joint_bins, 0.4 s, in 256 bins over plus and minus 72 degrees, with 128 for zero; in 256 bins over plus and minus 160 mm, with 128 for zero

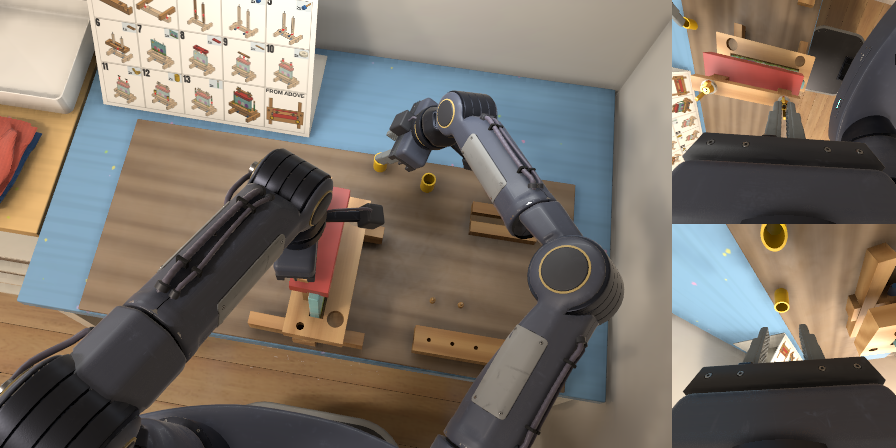R joints 17 70 40 59 -35 53 -59, 657 -77 107, 13 48 -86, -97 26 0, 42. L joints -79 34 -55 99 10 69 119, 368 9 312, 0 0 -100, -99 -11 0, 6. Torso joints 549. Base. Camera 110 -91 1166, 34 7 -94, 18 -98 -1

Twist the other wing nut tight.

128 128 128 128 128 128 128 96 143 120 151 128 114 127 57 1 128 128 128 128
